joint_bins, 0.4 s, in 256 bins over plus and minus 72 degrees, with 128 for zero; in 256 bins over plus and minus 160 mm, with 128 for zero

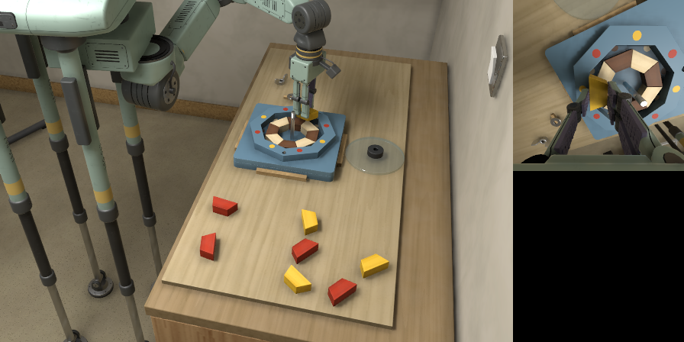R joints -74 111 74 119 64 93 -19, 610 59 959, 0 -1 -100, -50 -86 1, 29. Torso joints 613. Base. Camera 616 -1156 1771, -8 76 -65, 99 11 0

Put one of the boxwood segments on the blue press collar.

128 127 131 129 130 126 128 40 128 128 128 128
